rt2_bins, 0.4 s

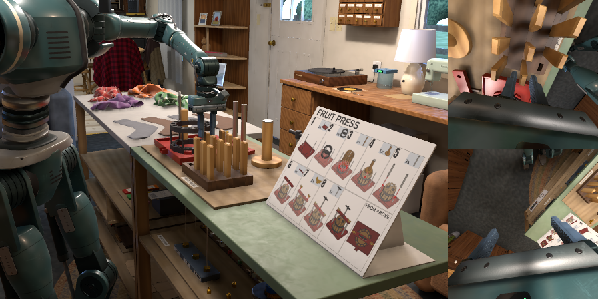R 381 -249 520, 0 0 -100, 0 100 0, 110. L 382 336 136, 0 0 -100, -77 -64 0, 27. Base. Camera 797 -1127 519, -23 93 -28, 97 24 1

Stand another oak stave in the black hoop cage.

0 128 128 128 128 128 128 0 128 128 128 128 128 128 255 128 128 128
